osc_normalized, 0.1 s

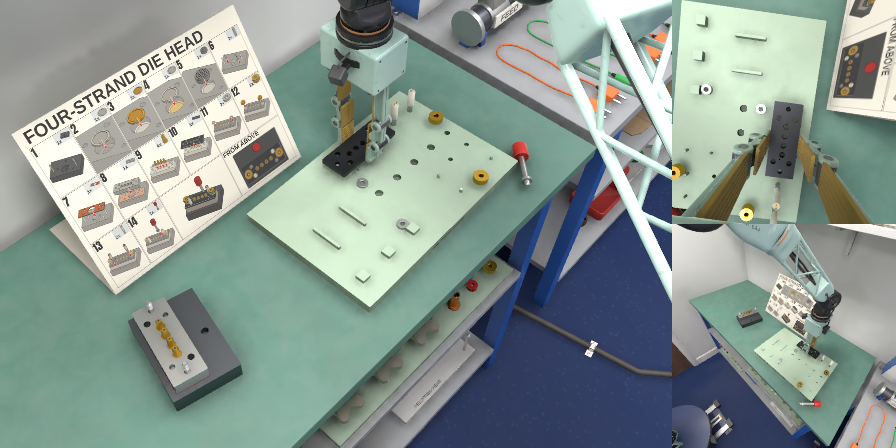R 920 -346 56, 0 0 -100, 100 3 0, 53. Camera 294 377 1041, 42 -44 -79, -72 -69 0

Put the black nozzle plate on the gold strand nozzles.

[-0.015, 0.096, 0.046, -0.005, 0.001, 0.059, 0.51]
